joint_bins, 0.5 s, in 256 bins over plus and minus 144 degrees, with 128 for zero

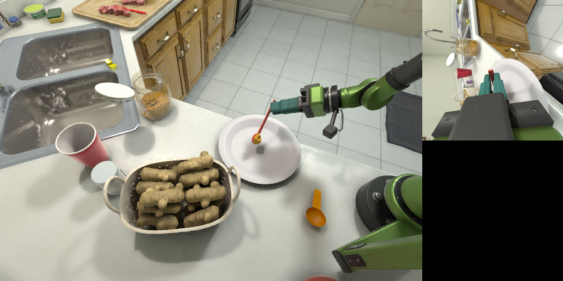R joints 22 20 27 146 111 51 -119, 346 165 102, 53 69 -49, 4 -60 -80, 10. Camera 46 476 533, 51 -19 -84, -35 -94 0

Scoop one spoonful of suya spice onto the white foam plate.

134 140 127 125 111 144 106 0
